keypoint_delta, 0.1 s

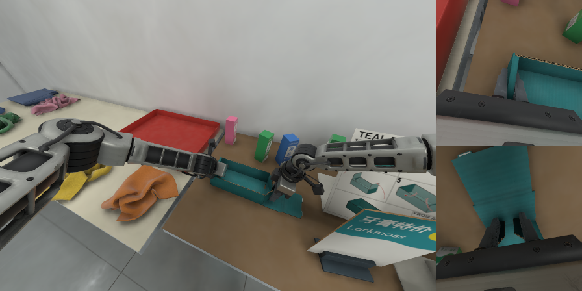R 210 491 306, -16 98 8, -43 0 -90, 38. L 4 489 433, 27 75 60, 91 1 -42, 9. Base. Head 0 40. Camera 1316, 0 64 77, 100 0 0

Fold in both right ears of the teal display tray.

R499500501498500496502500504 L500504500494498504510498496 B500500500
